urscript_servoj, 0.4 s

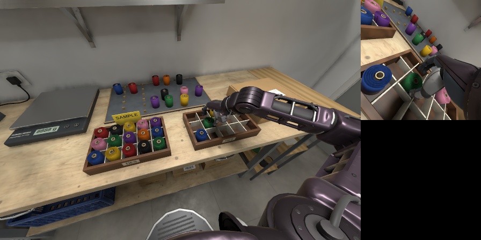R joints 71 80 -69 130 63 -60 40, 444 -245 79, 8 2 -100, 96 26 9, 53, tips 12 6 104, 21 72 105, 5 72 105, -9 35 48, -19 35 44. Torso joints 639. Base. Camera 127 -25 459, 66 -18 -73, -27 -96 0
servoj([1.2334, 1.4042, -1.2052, 2.2713, 1.0983, -1.0397, 0.7011])
rq_move(86)
set_thumb([0.012, 0.006, 0.104])
set_index([0.021, 0.072, 0.105])
set_middle([0.005, 0.072, 0.105])
set_ring([-0.009, 0.035, 0.048])
set_little([-0.019, 0.035, 0.044])
set_torso([0.639])
set_base([0.000, 0.000, 0.0000])

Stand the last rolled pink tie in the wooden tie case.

servoj([1.3641, 1.1861, -1.2051, 1.9988, 1.1758, -1.1396, 0.5973])
rq_move(85)
set_thumb([0.012, 0.007, 0.104])
set_index([0.020, 0.073, 0.105])
set_middle([0.005, 0.073, 0.105])
set_ring([-0.009, 0.035, 0.054])
set_little([-0.019, 0.034, 0.048])
set_base([0.000, 0.000, -0.0004])
